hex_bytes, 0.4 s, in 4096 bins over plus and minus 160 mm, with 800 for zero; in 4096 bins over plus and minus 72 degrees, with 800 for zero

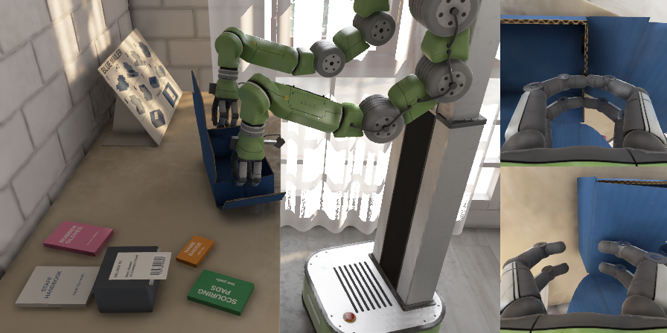R -94 662 1221, -13 94 -31, 27 -27 -93, 42, tips 18 -31 131, 18 27 130, -18 31 131, -18 -31 131. L -31 690 973, -17 98 -4, 22 0 -98, 0, tips 18 10 130, 18 -3 126, -18 -8 129, -18 6 128. Base. Camera 754, -1 55 84, 100 2 0

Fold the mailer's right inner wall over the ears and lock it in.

8008148077FC7FD7FC9CC80080080080082B810800800800800800800800800800800800800FFF80074777F8008F674380090C7398006EA731800800800
